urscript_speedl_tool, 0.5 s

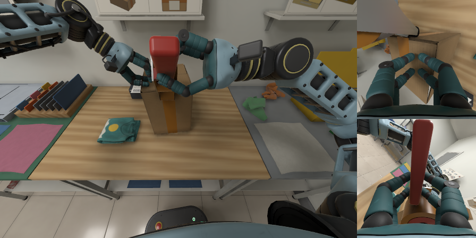R -27 107 214, -100 3 -9, -7 -80 59, 15, tips 19 -14 130, 19 17 130, -19 14 130, -19 -18 132. L -109 227 391, 66 74 8, -74 67 -9, 5, tips 19 10 131, 19 -11 131, -19 -11 132, -19 10 131. Base. Head -9 49. Camera 513, 0 75 66, 100 0 0

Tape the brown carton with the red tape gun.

speedl(in_tool([-0.017, -0.021, 0.001, 0.00, 0.00, 0.00]), a=5) # right
rq_move(255) # right
set_thumb([0.000, 0.000, 0.000]) # right
set_index([0.000, 0.000, 0.000]) # right
set_middle([0.000, 0.000, 0.000]) # right
set_ring([0.000, 0.000, 0.000]) # right
speedl(in_tool([0.000, 0.000, 0.000, 0.00, 0.00, 0.00]), a=5) # left
rq_move(226) # left
set_thumb([0.000, 0.000, 0.000]) # left
set_index([0.000, 0.000, 0.000]) # left
set_middle([0.000, 0.000, 0.000]) # left
set_ring([0.000, 0.000, 0.000]) # left
set_base([0.000, 0.000, 0.000])
set_head([0.00, 0.00])
